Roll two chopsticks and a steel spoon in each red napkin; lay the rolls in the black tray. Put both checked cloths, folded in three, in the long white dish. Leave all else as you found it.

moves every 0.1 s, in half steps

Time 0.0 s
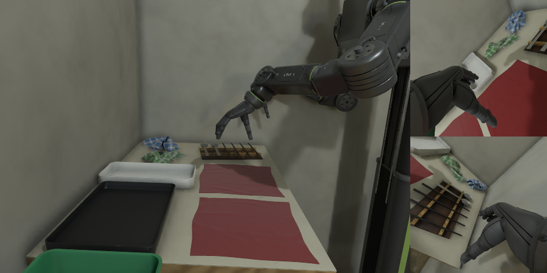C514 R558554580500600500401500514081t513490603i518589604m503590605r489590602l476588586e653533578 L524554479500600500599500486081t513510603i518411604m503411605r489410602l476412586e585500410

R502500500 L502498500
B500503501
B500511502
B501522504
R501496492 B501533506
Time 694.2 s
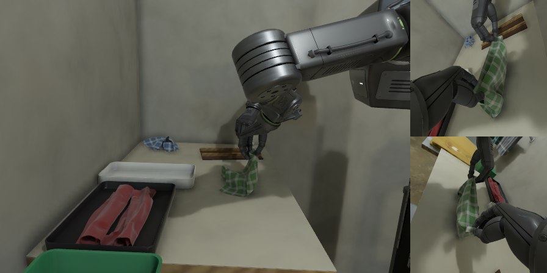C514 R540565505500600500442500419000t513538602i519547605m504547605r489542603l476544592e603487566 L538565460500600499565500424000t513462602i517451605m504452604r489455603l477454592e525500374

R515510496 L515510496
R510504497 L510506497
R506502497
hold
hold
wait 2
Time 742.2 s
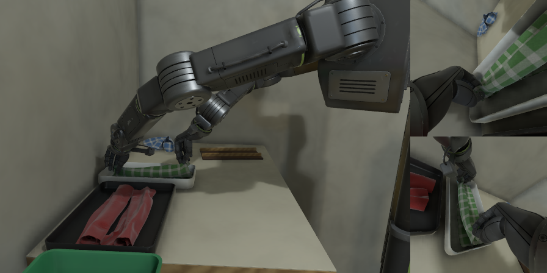C514 R484573469496600503424495564000t514537603i517548606m503544604r489541603l477542592e552503507 L432583472469595509523517404000t514462602i518451605m504453604r489455602l477453592e491508396

hold
R504498500502500500500
hold
hold
hold
hold
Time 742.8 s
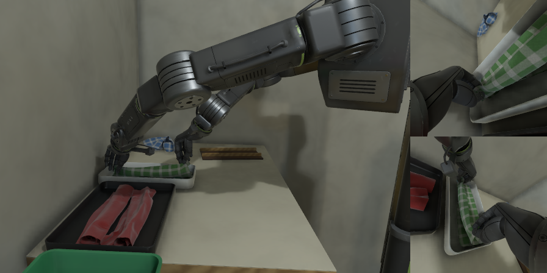C514 R484573469496600504424495564000t514537603i517548606m503544604r489541603l477542592e551503507 L432583472469595509523517404000t514462602i518451605m504453604r489455602l477453592e491508396

R502500498 L504498499500502500500
R502502496e504516497 L504498497500502498500
R503506494e508522497 L505498493498504498500
R503508494e509526495 L505500491499504496500
R503510494e509524495 L503500492499506496500
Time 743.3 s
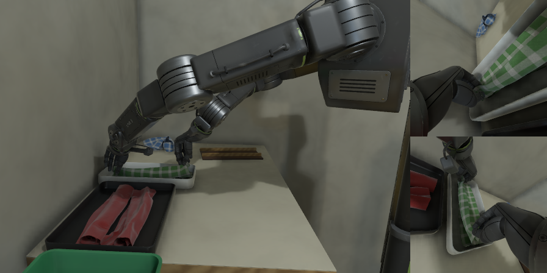C514 R484574468496600504424495564000t514537603i517548606m503544604r489541603l477542592e552506506 L432584471471595509521516404000t514462602i518451605m504453604r489455602l477453592e491509395

R502512496e509524495 L503500492497508494500
R502514498e509524495 L503500494497508494500
R504514500e510524497 L504500497497508496500
R503514506e512522501 L504500499497508496500
R504514513e512522503 L504498502497510496500
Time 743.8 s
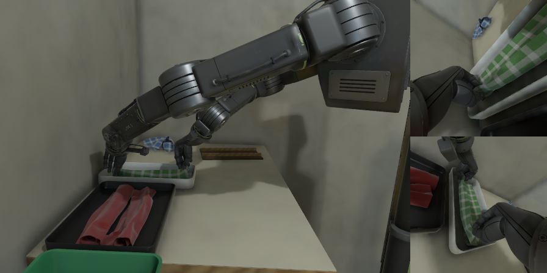C514 R484577468496600504424495564000t514537603i517548606m503544604r489541603l477542592e554511505 L432584470475596509516513402000t514462602i518451605m504453604r489455602l477453592e493512396

R504514519 L503498504497510494500
R503514523 L503498504497508494500
R503512523 L503498504495508495500
R503512523 L503498504495508495500
R503512523 L503498504495508495500
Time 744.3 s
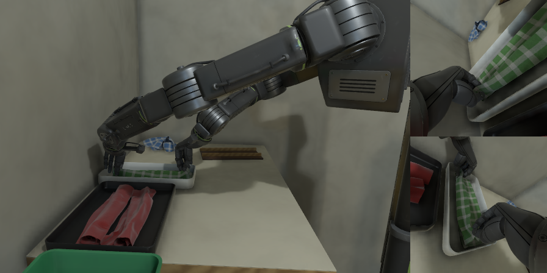C514 R484580473496600504424495564000t514537603i517548606m503544604r489541603l477542592e556514507 L432585471480598507510509401000t514462602i518451605m504453604r489455602l477453592e494513402

R503512523498500500500 L505498505497508496500
R503512523 L505498505497508496500
R503510523498502500500 L503498506495508495500
R503510523498502498500 L503498506495508495500
R503510523498504498500 L507498505497508496500e530494598
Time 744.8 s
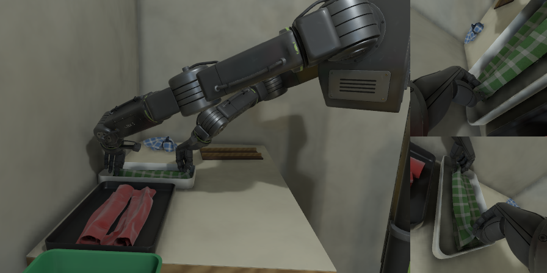C514 R485583477497600503424496565000t514537603i517548606m503544604r489541603l477542592e557515510 L431585472484599505505506400000t514462602i518451605m504453604r489455602l477453592e496513411

R504508519 L512496503e525496578
R504506517498502498500 L512496501498504500500e518494551
R504504513498502498500 L510494497498502500500e509496525
R503504508 L511496495498502500500e506498519
Le504498513
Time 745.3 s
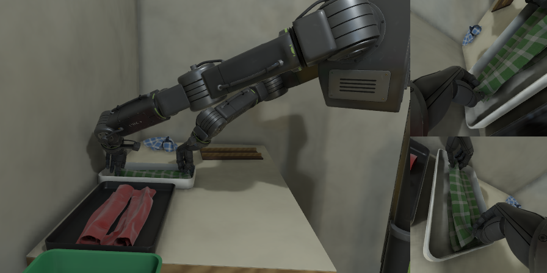C514 R485585480499600501425498566000t514537603i517548606m503544604r489541603l477542592e558515511 L432585473485599505501505400000t514462602i518451605m504453604r489455602l477453592e500512423

hold
R504498502
hold
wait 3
R502498500500502500500
R502500502
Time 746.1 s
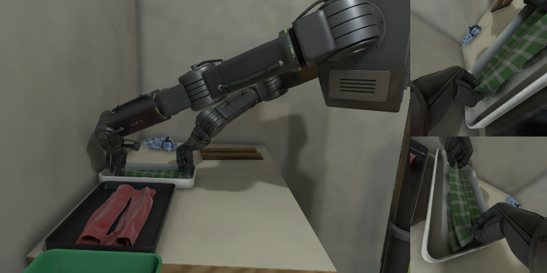C514 R485585481499600501426498567000t514537603i517548606m503544604r489541603l477542592e558515511 L433585473485599504501505400000t514462602i518451605m504453604r489455602l477453592e500512424

R502500502500502498500 Le489506472
R503498504502502496500 L510496499500500498500e482508451
R501498504505502495500 Le484506454
R501498504505504495500
R501498504505504495500e498510486 L508496497500502500500
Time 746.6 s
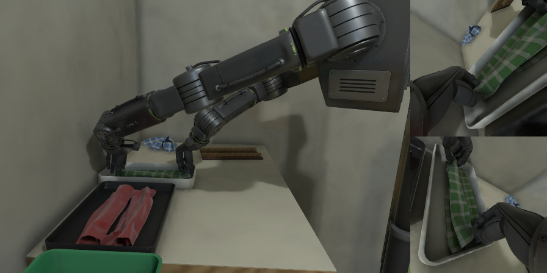C514 R484585482502600504427499568000t514537603i517548606m503544604r489541603l477542592e558515510 L433585473486599504501505400000t514462602i518451605m504453604r489455602l477453592e497513417

R503498504505504495500
R503500506505504495500 L510496499500502498500
R503500506505504495500 L510496499
R501500504505504495500 L510496497
R501498504505504495500 L510496497
